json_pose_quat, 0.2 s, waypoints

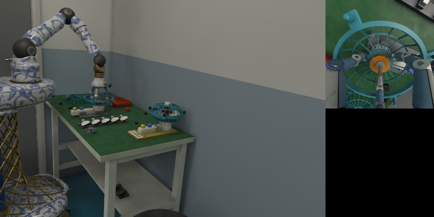R 408 -190 88, 0 0 -100, -89 45 0, 77, tips 0 -47 146, 40 23 147, -40 23 146. Base. Camera -667 -1376 509, 81 53 -27, 57 -82 9
{"arm": {"position": [0.408, -0.190, 0.088], "rotation": [0.001, -0.525, 0.851, 0.001], "gripper": 0.077, "thumb": [0.000, -0.047, 0.146], "index": [0.040, 0.023, 0.147], "middle": [-0.040, 0.023, 0.146]}, "base": [0.000, 0.000, 0.000]}

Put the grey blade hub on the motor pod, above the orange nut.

{"arm": {"position": [0.407, -0.190, 0.103], "middle": [-0.040, 0.024, 0.146]}}
